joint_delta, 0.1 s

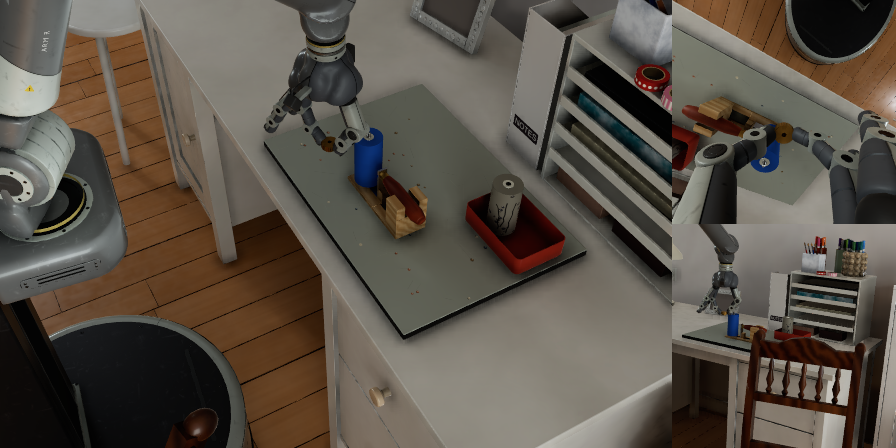R joints 26 15 28 114 -25 62 -132, 524 -11 154, 0 0 -100, -52 85 0, 19, tips 0 -22 175, 30 104 173, 0 20 177, -30 103 173. Torso joints 623. Base. Camera 179 -978 1051, 23 64 -73, 93 -36 -2

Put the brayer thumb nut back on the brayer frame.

R504507511465484539416485t500525488i500499501m500459478r500505496
